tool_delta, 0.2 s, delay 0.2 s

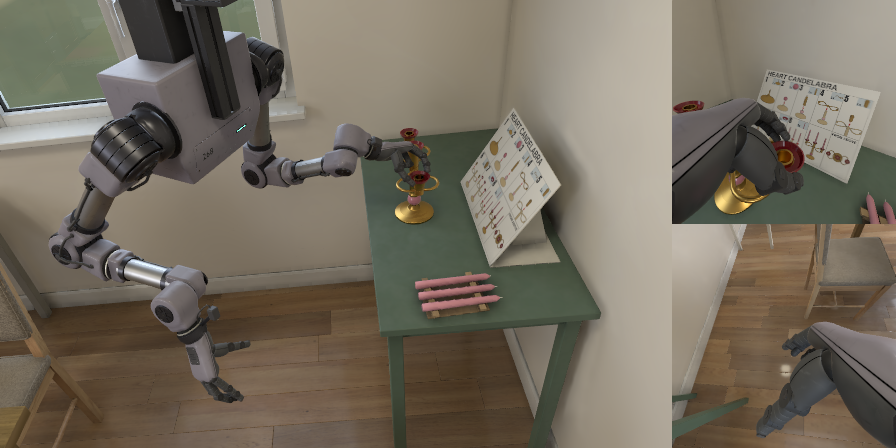R -315 963 710, 58 75 31, -18 48 -86, 96, tips 15 -12 123, 26 105 124, 5 106 125, -16 106 122, -40 102 103. L 149 804 1201, 54 74 -39, -69 12 -72, 52, tips 16 -11 124, 23 -74 124, 5 -82 126, -12 -43 56, -28 -40 51. Base. Camera 1033, -6 62 78, 99 10 0

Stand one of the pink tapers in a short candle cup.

R500500500t500500500i500500500r500500500 L500500500500500500514t499505500i501487501m500494500r500503507l501503506
